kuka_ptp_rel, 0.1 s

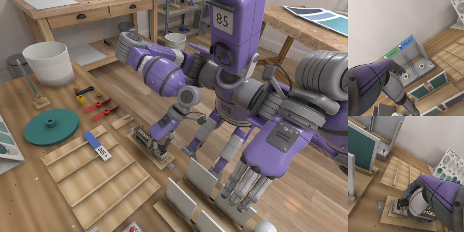R joints 152 25 -100 127 -104 94 -62, 458 -28 64, 1 0 -100, 96 -28 0, 19, tips 13 29 124, 24 61 125, 6 63 125, -10 43 56. L joints 155 55 -67 100 88 -106 44, 499 248 299, 0 0 -100, -100 0 0, 96, tips 15 12 123, 21 -106 124, 4 -106 125, -13 -107 122. Torso joints 250. Base. Camera 741 256 632, -54 -46 -71, -69 72 7

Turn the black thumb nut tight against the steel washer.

R: PTP_REL {A1 0.01, A2 0.05, A3 -0.01, A4 0.04, A5 -0.01, A6 -0.02, A7 0.00}
R: GRIP(0.0)
